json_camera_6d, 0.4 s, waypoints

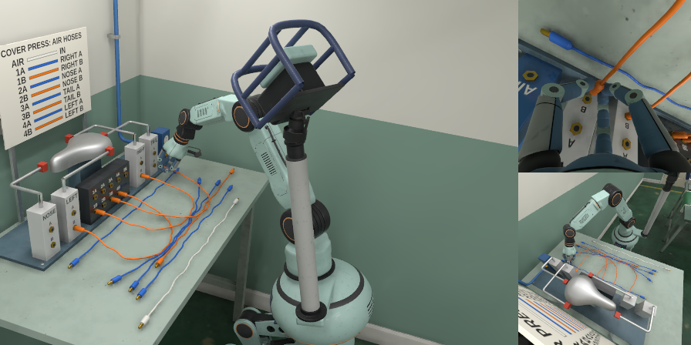R -368 -14 1903, -48 72 50, -31 40 -86, 7, tips 0 -24 146, 3 1 145, -7 1 147. Base. Camera 919, 10 -89 -44
{"arm": {"position": [-0.368, -0.014, 1.903], "rotation": [0.821, 0.571, -0.025, -0.305, 0.402, -0.863], "gripper": 0.007, "thumb": [0.000, -0.024, 0.146], "index": [0.003, 0.001, 0.145], "middle": [-0.007, 0.001, 0.147]}, "base": [0.000, 0.000, 0.000]}

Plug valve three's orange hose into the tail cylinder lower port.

{"arm": {"position": [-0.370, -0.012, 1.905], "rotation": [0.820, 0.572, -0.024, -0.305, 0.400, -0.864], "gripper": 0.019, "thumb": [0.000, -0.007, 0.138], "index": [-0.019, -0.011, 0.127], "middle": [0.020, -0.012, 0.126]}, "base": [0.000, 0.000, 0.000]}
